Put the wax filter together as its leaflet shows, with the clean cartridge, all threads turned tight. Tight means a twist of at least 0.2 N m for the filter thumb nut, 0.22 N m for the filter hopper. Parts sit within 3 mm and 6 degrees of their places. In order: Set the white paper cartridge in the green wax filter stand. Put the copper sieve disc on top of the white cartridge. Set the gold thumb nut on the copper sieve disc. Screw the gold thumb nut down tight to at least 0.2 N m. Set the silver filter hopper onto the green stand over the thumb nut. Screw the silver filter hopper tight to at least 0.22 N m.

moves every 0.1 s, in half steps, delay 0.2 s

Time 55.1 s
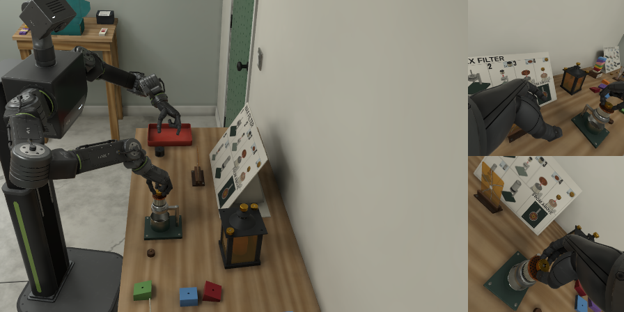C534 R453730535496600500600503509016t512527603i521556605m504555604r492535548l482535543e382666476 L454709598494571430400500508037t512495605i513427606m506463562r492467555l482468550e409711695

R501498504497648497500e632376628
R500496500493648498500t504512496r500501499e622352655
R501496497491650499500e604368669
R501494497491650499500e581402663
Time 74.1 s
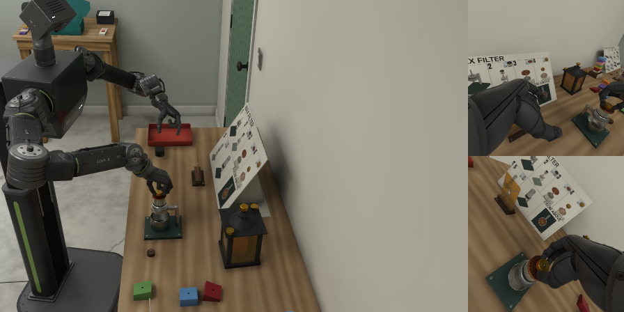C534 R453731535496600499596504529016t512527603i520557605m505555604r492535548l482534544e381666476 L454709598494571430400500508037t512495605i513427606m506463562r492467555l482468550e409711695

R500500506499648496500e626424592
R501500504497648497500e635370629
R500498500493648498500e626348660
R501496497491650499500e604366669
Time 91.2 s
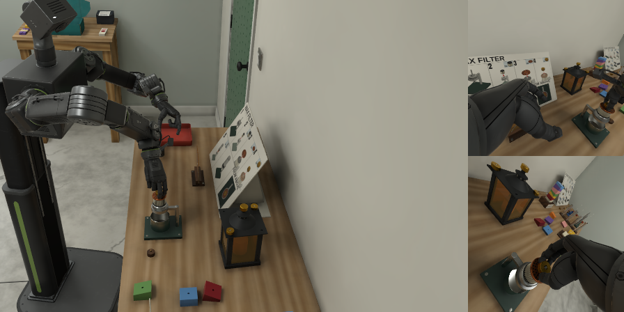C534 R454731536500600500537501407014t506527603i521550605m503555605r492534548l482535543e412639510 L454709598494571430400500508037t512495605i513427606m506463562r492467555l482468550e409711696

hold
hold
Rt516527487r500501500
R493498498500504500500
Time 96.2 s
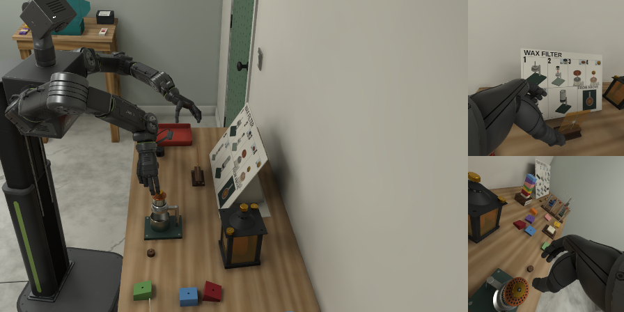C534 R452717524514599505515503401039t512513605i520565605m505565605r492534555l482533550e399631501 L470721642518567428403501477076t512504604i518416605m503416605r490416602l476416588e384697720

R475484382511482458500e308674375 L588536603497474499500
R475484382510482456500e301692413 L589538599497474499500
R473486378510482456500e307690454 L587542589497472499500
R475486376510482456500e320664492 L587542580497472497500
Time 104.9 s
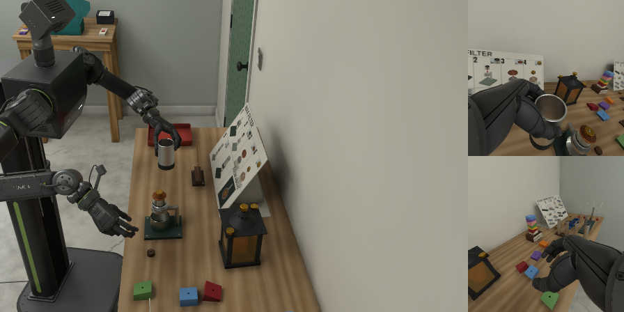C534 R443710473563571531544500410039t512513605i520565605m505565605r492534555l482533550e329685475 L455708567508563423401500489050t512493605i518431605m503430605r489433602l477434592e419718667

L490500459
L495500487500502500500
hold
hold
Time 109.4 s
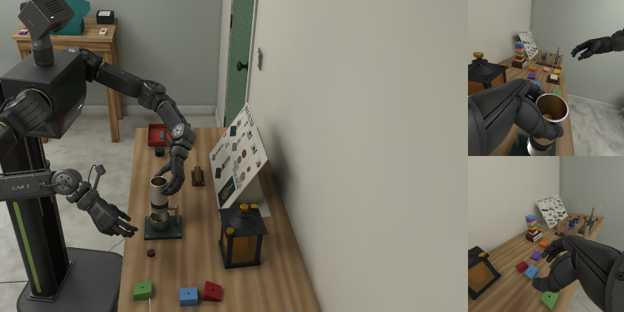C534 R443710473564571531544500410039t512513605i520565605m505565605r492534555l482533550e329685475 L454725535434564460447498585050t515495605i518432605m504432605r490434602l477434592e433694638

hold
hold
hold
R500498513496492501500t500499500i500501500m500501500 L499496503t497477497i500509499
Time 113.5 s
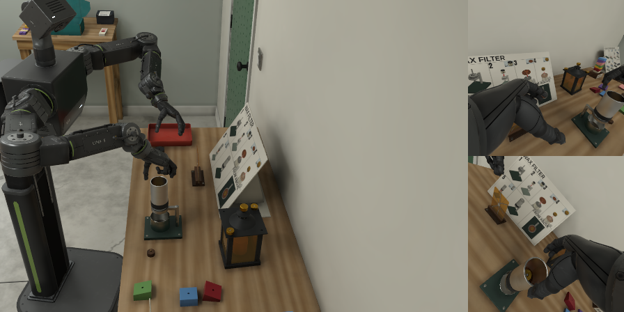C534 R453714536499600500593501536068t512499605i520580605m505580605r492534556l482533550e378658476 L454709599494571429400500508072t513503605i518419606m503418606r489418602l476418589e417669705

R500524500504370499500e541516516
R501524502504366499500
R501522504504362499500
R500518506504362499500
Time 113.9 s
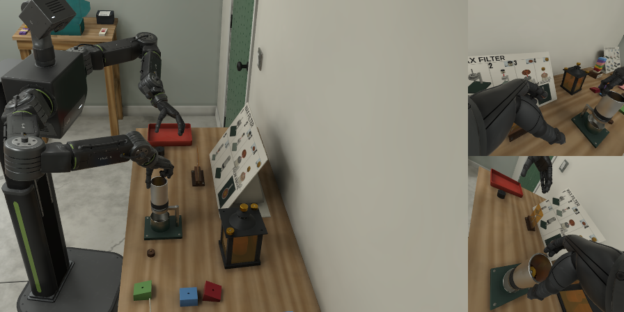C534 R453718535498600498555502583069t512498605i520580605m505580605r492534555l482533550e380660476 L454709598495571429400500508072t513503605i518419606m503418606r489418602l476418589e417669704

R499512504506360498500e595520556
R498508505504368501500e595500567
R496504506504388501500e585468570
R497502503500416500500e567442568
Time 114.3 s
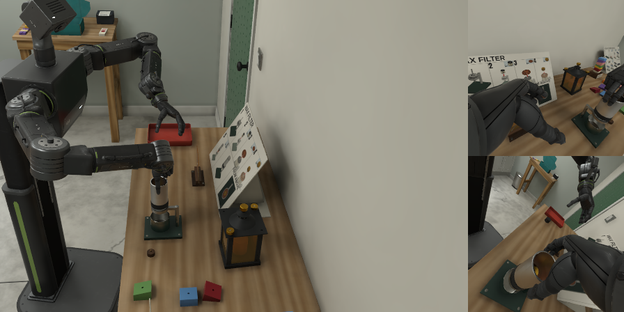C534 R454721535500600499483501599069t512498605i520580605m505580605r492534555l482533550e392664482 L454709598495571429400500508072t513503605i518419606m503418606r489418602l476418589e417669705

R498496501500450500500
R497496499497476499500
hold
hold
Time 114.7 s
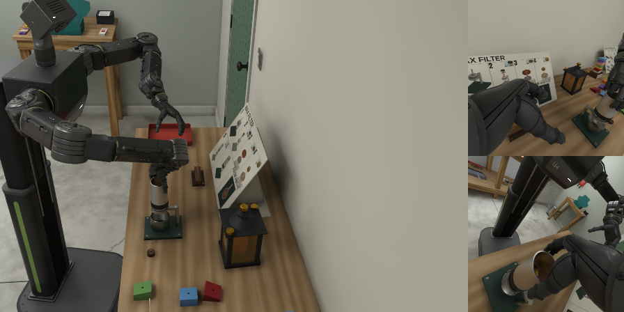C534 R454722536500600501442499582069t512498605i520580605m505580605r492534555l482533550e404658491 L454709599494570429400500508072t513503605i518419606m503418606r489418602l476418589e417669705

hold
R497500499498510501500t500501500i500498500m500499500e501494502
R498500501498522501500t500506500i500493500m500493500
R498500501500546500500t500511500i500488500m500488500
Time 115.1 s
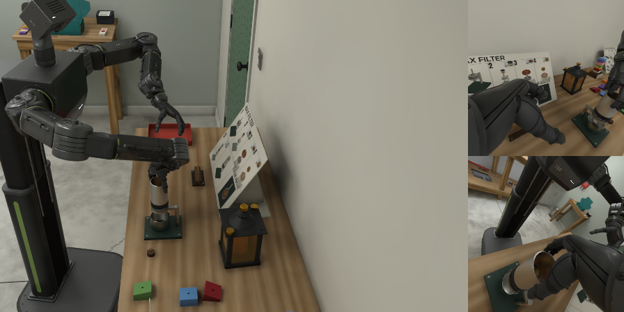C534 R454722535500600500441500580069t512498605i520580605m505580605r492534555l482533550e404657493 L454709598494571429400500508072t513503605i518419606m503418606r489418602l476418589e417669705

R496500501500570500500t500511500i500488500m500488500e456512458
R496500499500598500500t500510500i500488500m500488500e430530437
R497500497500622500500t501503500i499499500m500499500
R499500496499638498500t503512500i499496500m500496499r500500498l501500499
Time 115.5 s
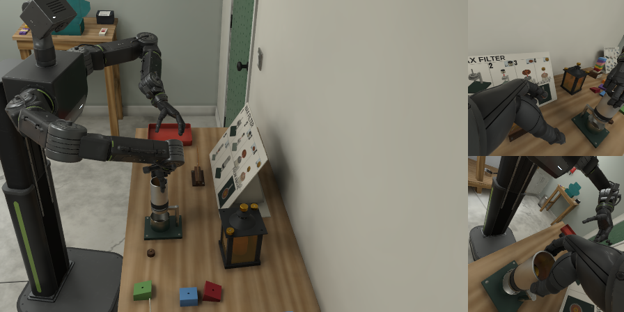C534 R454722536500600499463501593052t512506605i521570605m505570606r492534555l482533550e401656490 L454709599494570429400500508072t513503605i518419606m503418606r489418602l476418589e417669705

R499500496501644497500t504521498i498492499m500492498l501500498e410508446
R497500499501640497500t504522497i498488499m500488497r500500497
R498500501503632497500t503521497i498485499m500486497l501500498e442494473
R496500501503626497500t502520497r500500498l501500498e463506483
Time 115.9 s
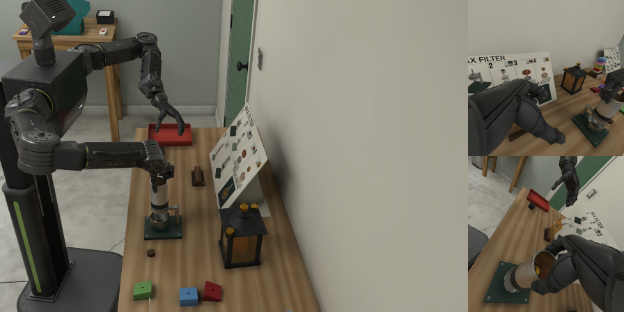C534 R454722535499600498536503593050t512509605i520571605m505571605r492534554l482533548e387659480 L454709599494570429400500508072t513503605i518419606m503418606r489418602l476418589e417669705

R497500503503626497500r500500498e482522489
R498498501501630497500r500500498l500500498
R500498500501638496500
R500498500500644494500r500500498l500500498
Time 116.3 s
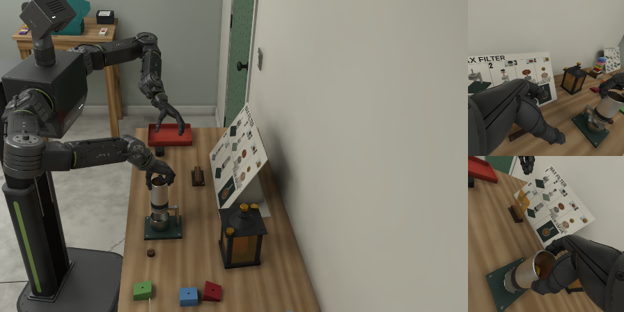C534 R453723535497600499587503549049t512509605i520571606m505571605r492534551l483533546e380659476 L454710599494570429400500508072t513503605i518419606m503418606r489418602l476418589e417669705

R500498500498648494500e592472553
R499498503499648496500e613438584
R499498503497648497500e622386621
R498498501495648498500t503522497m500488498r500501499l500501499e615364653
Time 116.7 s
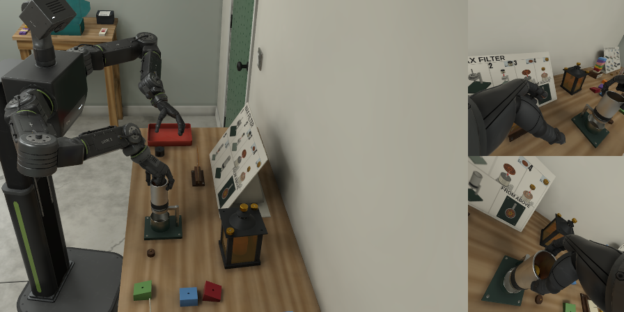C534 R453723535498600502596502473049t512508605i520570606m505570605r492533549l482533544e387660479 L454709598495571429400500508072t513503605i518419606m503418606r489418602l476418589e417669705

R499498498494650500500e598368669
R499496498494642500500e576400662
R499496498494622500500e556436633
R499496498496592499500r499501499l500501500e537464595
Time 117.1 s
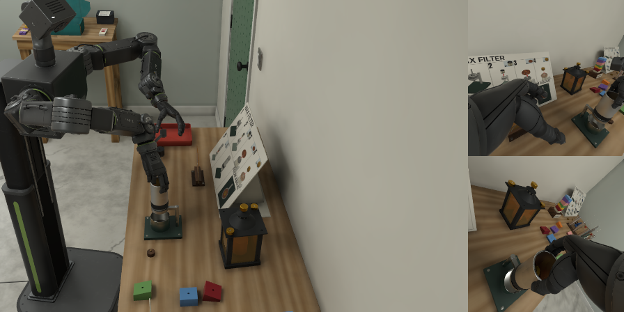C534 R453723535499600503547503412049t512508605i520570606m505570605r492534548l482534543e404641499 L454709598494571429400500508072t513503605i518419606m503418606r489418602l476418589e417669704

R499496498497556499500
hold
hold
hold
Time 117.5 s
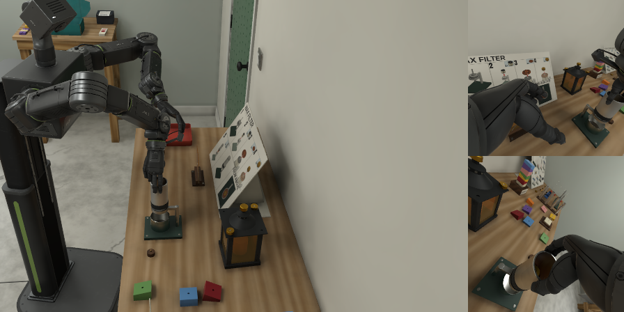C534 R453723535500600501501501400049t512508605i520570606m505570605r491535547l482535543e411633515 L454709599494570429400500508072t513503605i518419606m503418606r489418602l476418589e417669704

R498498501498500501500t504523496i498488498r500501499
hold
Rt504520498i499490499m500490498
R498496501500496500500t502508500i500496500m500496499
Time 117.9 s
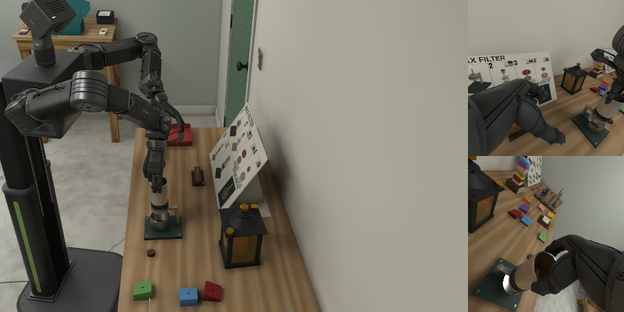C534 R453723535500600500498500400049t511508605i520569606m505570606r491536547l482535543e412633517 L454709599494570429400500508072t513503605i518419606m503418606r489418602l476418589e417669705

R497496499500488500500t500499500i500500501m500501500r500499500e497488510
R499498498500470500500t500499500i500501500e490476514
R499498498500446500500t500499500i500501500m500502500
R497498499500414500500t500499500i500502500m500502500e472484467
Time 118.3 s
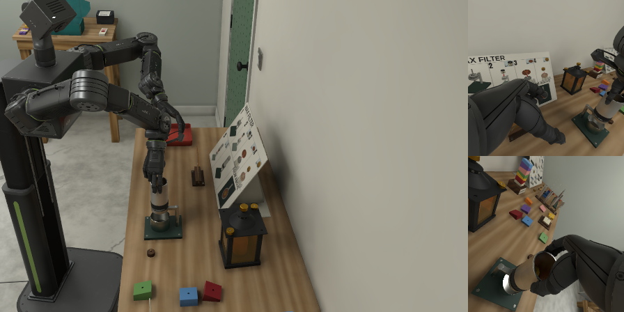C534 R454723535500600501502501400052t512506605i520571606m504571606r491535547l482535543e411632517 L454709599494570429400500508072t513503605i518419606m503418606r489418602l476418589e417669705

R496498499500386500500t499496500i500505500m500505500r500500501e457502424 L497498499
R496500499500366500500t500495500i500506500m501506500r500499503l500499503e441536376
R496500501502354499500t500497500e421576343
R496500501502350499500t501499500r500499506l501498503e402610329
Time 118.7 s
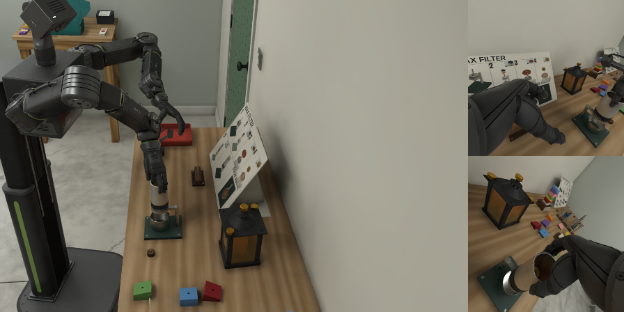C534 R454722535499600500547501412059t512503605i520574606m504575606r491535548l482535543e407629513 L454709599494570429400500508072t513503605i518419606m503418606r489418602l476418589e417669705

R498498501501350497500l501499504e388630339
R497498497501350496500e385634368
R498498494501352496500r500500502e400618405
R498498494502358495500l500500501
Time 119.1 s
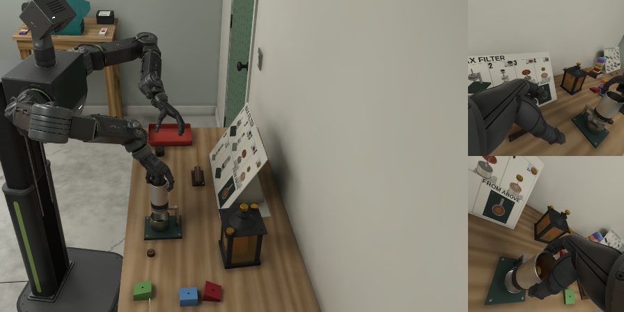C534 R454723536497600501597503475064t512501605i520577606m505578606r492533554l482533548e394642489 L454709598494571429400500508072t513503605i518419606m503418606r489418602l476418589e417669704

R500496494502364495500l500500501e456556469
R503496497505368496500e484552484
R504496499505366496500
R503496501506362498500
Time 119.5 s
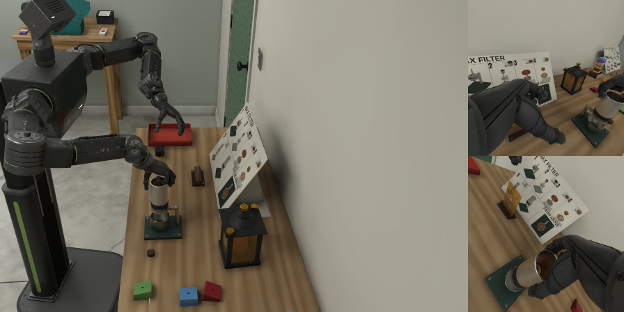C534 R453723535497600498590503543064t513501605i520577606m505578606r492533555l482533550e381657477 L454709598495571429400500508072t513503605i518419606m503418606r489418602l476418589e417669704

R499494503508356499500
R498494505509352501500e584524543
R498494507507350502500e598508559
R498496507507358502500e602492571
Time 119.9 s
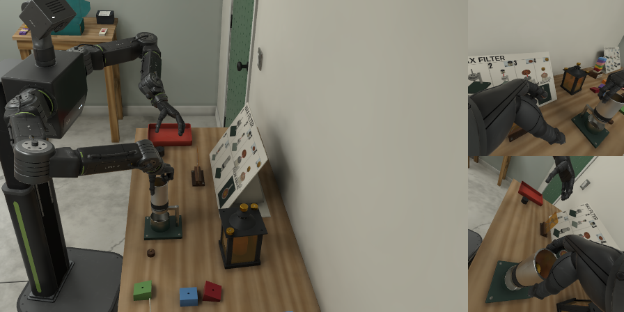C534 R454723534499600497538503593064t513501605i520577606m505578606r492533555l482533550e384664478 L454709598495571429400500508072t513503605i518419606m503418606r489418602l476418589e417669704

R496496508505378502500e593464576
R498496505503408501500e575444572
R497494503500444500500
hold
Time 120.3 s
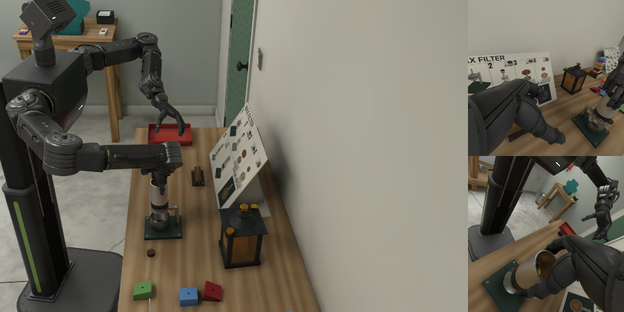C534 R454723535500600500455500589064t513501605i520577606m505578606r492533555l482533550e399663487 L454710598494571429400500508072t513503605i518419606m503418606r489418602l476418589e417669704

hold
hold
hold
R498498501500510500500t500501500i500501500m500499500e501492502
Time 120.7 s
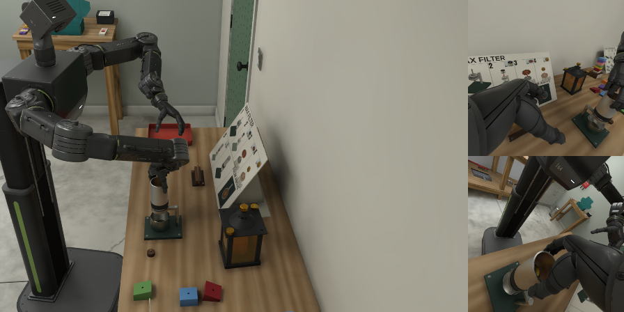C534 R453723535500600500440500580064t513501605i520577606m505578606r492533555l482533550e404657492 L454709599494570429400500508072t513503605i518419606m503418606r489418602l476418589e417669704

R498498501500522500500t500506500i500495500m500493500
R498498501500546500500t500511500i500491500m500488500
R498498501500570500500t500511500i500491500m500488500e457510460
R497500499500600500500t500501500i500491500m500492500e434520442
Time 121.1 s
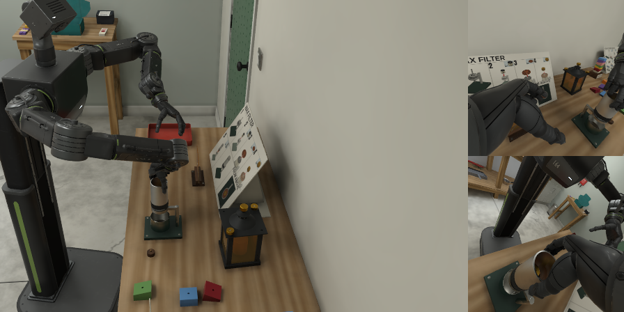C534 R454723535500600500446500584058t513504605i520575606m505574606r492533555l482533550e404656492 L454709599494570429400500508072t513503605i518419606m503418606r489418602l476418589e417669704

R497500499500622500500t501504500i499501500m500498499e416526433
R497500497500638500500t502514499i499498499m500494498r500501498l500501498
R499500496502644499500t503523497i499494499m499490497r500500497l501500498e410508446
R499498498501640497500t503522497i499491499m499487497l501500498e425500460
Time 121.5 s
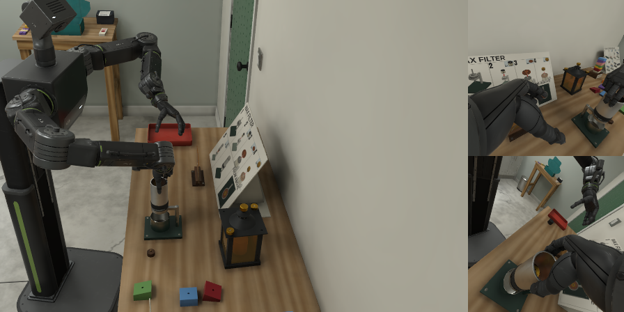C534 R454723536500600499487501599052t512505605i520570606m506570606r492533555l482533550e395658484 L454709599494570429400500508072t513503605i518419606m503418606r489418602l476418589e417669705

R498498501503634497500t502522497i499487499m499484497r500500498l501500498
R497498503503628497500t500521497r500500498l500500498e459508480
R497498503503626497500m500484497r500500498l500500498e482524489
R499498503502630495500r500500498l500500498
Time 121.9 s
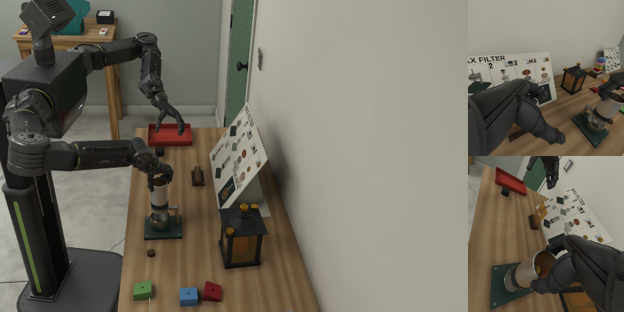C534 R453723535498600498567503574050t514509605i520572605m505571605r492534552l483533547e382658477 L454709599494570429400500508072t513503605i518419606m503418606r489418602l476418589e417669705

R500496500500638494500
R502496499500644494500t503522496r500500498l500501498
R500496500500648494500e593472555
R501498502499648496500e612436582
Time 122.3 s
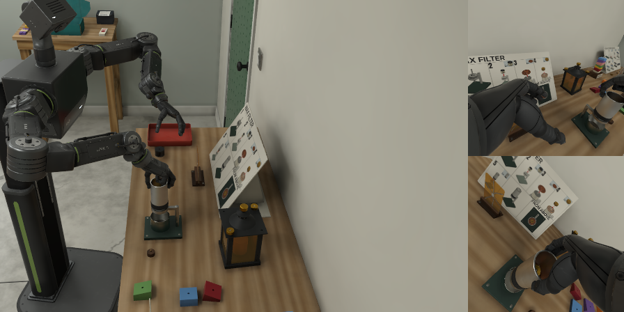C534 R453723535497600500599503513049t512509605i521571605m505571605r492534550l482533545e381661476 L454709598494571429400500508072t513503605i518419606m503418606r489418602l476418589e417669704

R501498502497648497500r500501499l500501499e622384621
R500498500495648498500e615360653
R499496496493650498500e598366669
R499494496493642498500e576398660
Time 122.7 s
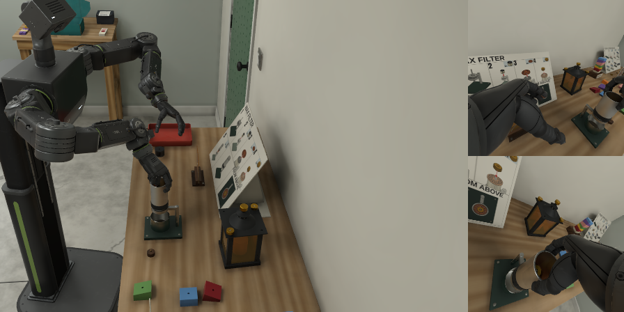C534 R453723536499600503578503438049t511509604i520570605m505571605r492534548l482534543e396653486 L454709598494571429400500508072t513503605i518419606m503418606r489418602l476418589e417669704

R499494496494622500500i499489499r500501499e553434632
R499496498496592499500e537464595
R497496499497556499500
hold
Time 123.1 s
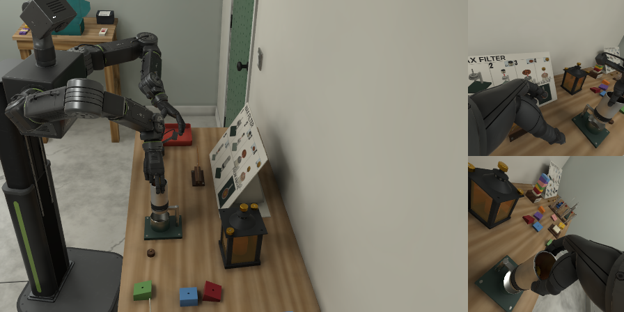C534 R454723535500600501516501401049t512508604i520570605m505570605r492535547l482535543e409635510 L454710599494570429400500508072t513503605i518419606m503418606r489418602l476418589e417669704

R497496499
hold
hold
Rt504524496i498491499m500486497r499501500
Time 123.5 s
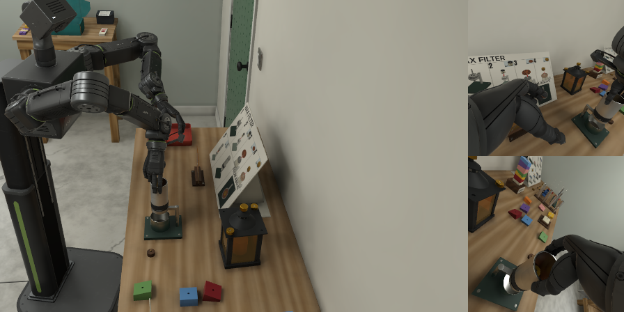C534 R454723535501600501499501400049t512508604i520570605m505570605r492535547l482535543e412633516 L454709599494570429400500508072t513503605i518419606m503418606r489418602l476418589e417669704

hold
hold
R499494496
hold
hold
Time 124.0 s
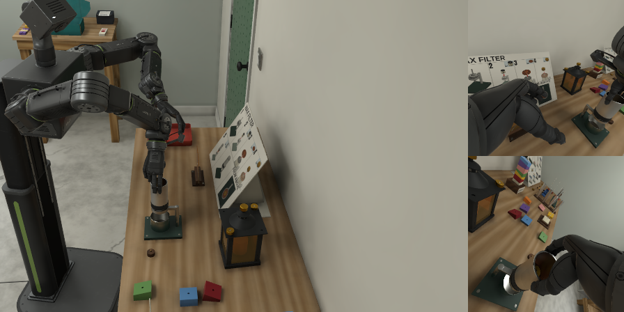C534 R454723535500600501499501400050t512507604i519570605m505570605r491536547l482535543e412633516 L454709599494570429400500508072t513503605i518419606m503418606r489418602l476418589e417669704

R499494496498494501500t503521498i500492500m500489498e499492509
R499494498498486501500t501509500i500497500m500495500e496482514
R499494498500466500500t500500499i500501500m500501500e489474512
R499496498500442500500t499500500i500502500m500502500
R497498499500408500500t499499500i500502500m500502500e467488454
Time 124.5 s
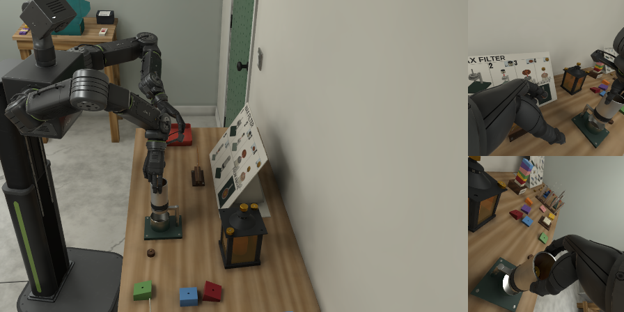C534 R454723535500600500503500400051t513506605i520569606m505569606r491536547l482535543e412632517 L454709599494570429400500508072t513503605i518419606m503418606r489418602l476418589e417669704

R495500498500380500500t499499500i500503500m500502500e451508413
R496500499502362499500t500497500i500505500m500504500e433542366
R494500500502352499500t500495500i500506500m500506500r500499504l500499503e415584337
R496500501502350499500t500497500r500499503e397614328
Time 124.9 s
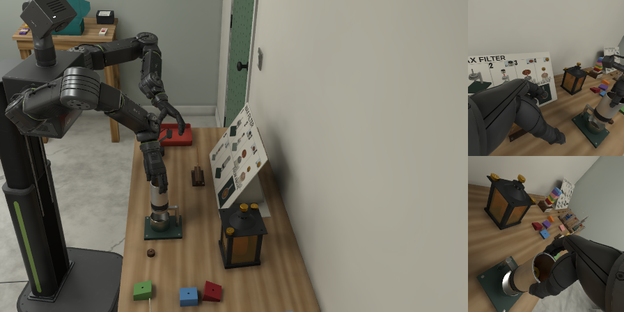C534 R454723535500600500550500414057t513503604i520572606m505572606r491536547l482535543e407629512 L454709599494570429400500508072t513503605i518419606m503418606r489418602l476418589e417669705

R496498499501350497500t500499500r500498506l501499505e386632346
R497498499501350497500t500501500e385630374
R497498497501352496500r500499504l501499503e399612410
R498496494502358495500
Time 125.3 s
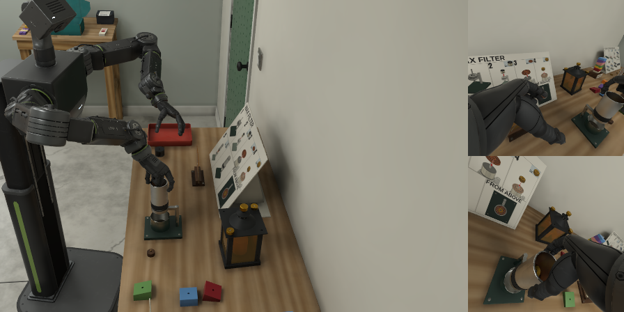C534 R453723536497600501598503478065t513500604i520577606m505577606r491534552l482533547e393644488 L454709598494571429400500508072t513503605i518419606m503418606r489418602l476418589e417669704

R501496496504366494500l500500501e458556470
R503496497505368496500l500500501e489552487
R504496499505366496500
R503496501506360498500
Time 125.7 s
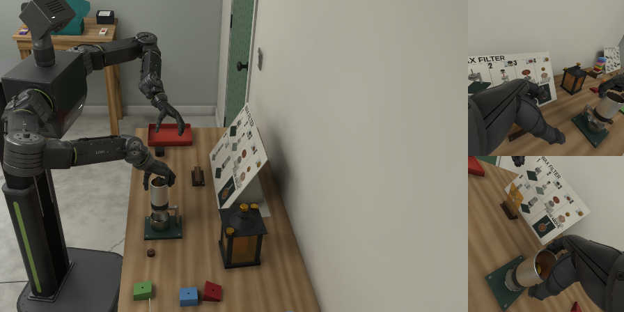C534 R453723535497600498585503553065t513500604i520578606m505577606r491533555l482533549e380658476 L454709598495571429400500508072t513503605i518419606m503418606r489418602l476418589e417669704

R499494504508354499500
R498494507509350501500e588514548
R496494508507348502500
R498494507506360500500e600484571
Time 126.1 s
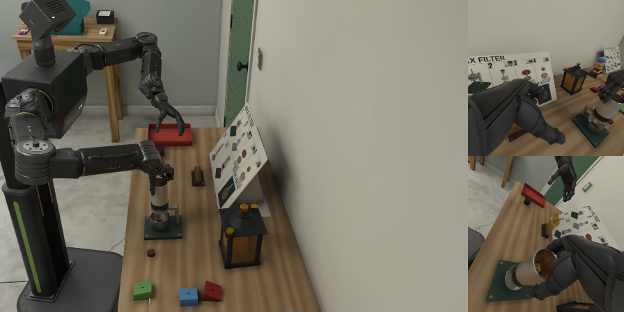C534 R454723534499600497534503594065t513500604i520578605m505577606r491534555l482533550e385664478 L454709598495571429400500508072t513503605i518419606m503418606r489418602l476418589e417669704

R496496508504382501500e589456575
R498496505503418501500e570436569
R496494501501452502500
R497494499
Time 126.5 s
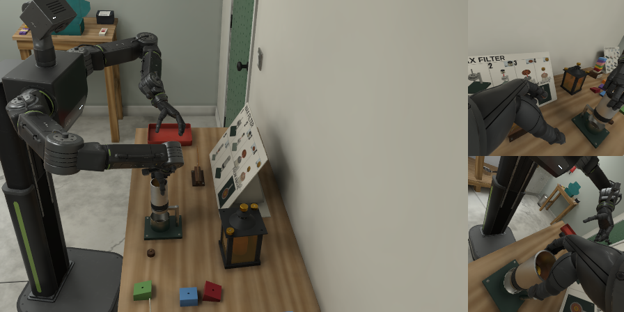C534 R454723535500600500453500588065t513500604i520578605m505577606r491534555l482533550e399663487 L454709598494571429400500508072t513503605i518419606m503418606r489418602l476418589e417669704

hold
hold
hold
R498500501498510501500t500504501i500498500m500498500
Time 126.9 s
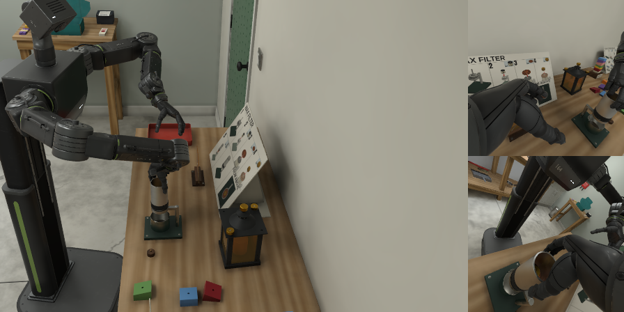C534 R453723535500600500440499580065t513500604i520578605m505577606r491534555l482533550e404657492 L454709599495570429400500508072t513503605i518419606m503418606r489418602l476418589e417669705

R499500503497522499500t500510500i500492500m500492499
R497500503499546498500t500512500i500489500m500488500
R496500501499570498500t500510500i500489500m500488500
R497500499500600500500t501502500i500500499m500499500e431520441
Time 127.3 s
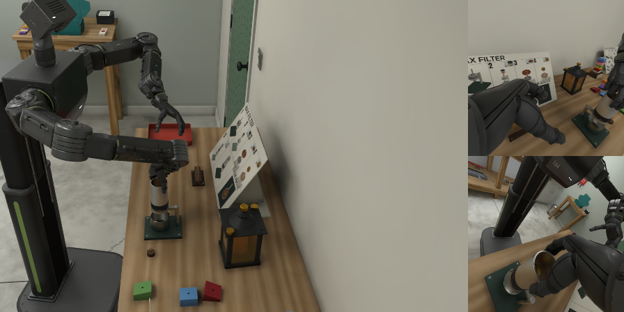C534 R454723535499600499446500584054t513507605i520573606m505573605r491534555l482533550e404657492 L454709599494570429400500508072t513503605i518419606m503418606r489418602l476418589e417669704

R499500498500624500500t502512499i499497499m500496498r500500499l500500499e414528432
R499500496502638499500t503521497i499493499m500492497r500500497l501500498
R497498499501644497500t503523497i499490500m500489498e410510446
R497498499501640497500t502523496i499486500m500486498l501500498
